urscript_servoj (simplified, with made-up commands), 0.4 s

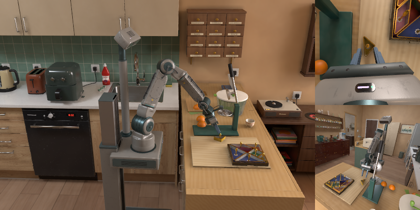R joints -56 28 -38 121 47 14 151, 541 192 93, 45 9 -89, 19 -98 0, 37. Torso joints 545. Base. Camera 319 -1724 1108, -9 91 -40, 100 9 -1
servoj([-0.9846, 0.4800, -0.6704, 2.1121, 0.8119, 0.2452, 2.6320])
rq_move(169)
set_torso([0.545])
set_base([0.000, 0.000, 0.0000])

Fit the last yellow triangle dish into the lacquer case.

servoj([-0.8375, 0.5455, -0.5139, 2.0758, 0.8974, 0.1805, 2.5387])
set_base([0.000, 0.000, 0.0001])
